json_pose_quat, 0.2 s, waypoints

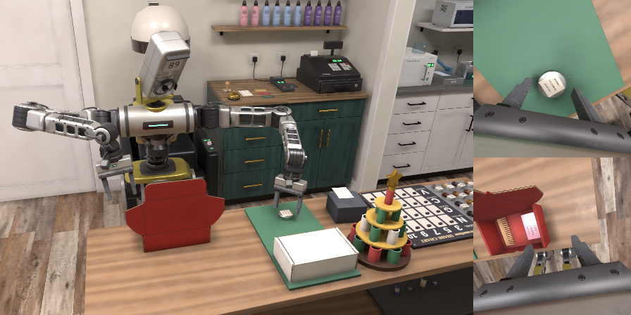R 415 -153 183, 17 14 -97, 2 -99 -14, 70. L 431 440 51, 10 -10 -99, -69 -73 0, 76. Base. Camera 1635 -110 906, -86 25 -44, 26 97 3
{"right": {"position": [0.415, -0.153, 0.183], "rotation": [0.072, -0.994, -0.002, -0.086], "gripper": 0.070}, "left": {"position": [0.431, 0.440, 0.051], "rotation": [0.027, 0.927, -0.368, 0.064], "gripper": 0.076}, "base": [0.000, 0.000, 0.000]}

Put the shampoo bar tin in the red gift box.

{"left": {"position": [0.431, 0.440, 0.033], "rotation": [0.026, 0.927, -0.368, 0.065]}}
